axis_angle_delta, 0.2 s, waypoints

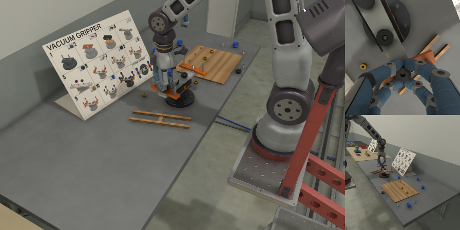R 722 22 120, 0 0 -100, -84 54 0, 0, tips 19 -6 148, 18 9 146, -18 8 148, -18 -7 147. Base. Camera 270 809 750, 36 -67 -65, -88 -47 0

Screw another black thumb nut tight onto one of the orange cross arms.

position: 0.0 0.1 0.0; rotation: 0.00 0.00 -1.00 30.0; thumb: 0.0 0.9 -0.5; index: 0.0 -1.5 -0.6; middle: 0.0 -1.3 -0.7; ring: 0.0 1.4 -0.7
base: 0.0 0.0 0.0
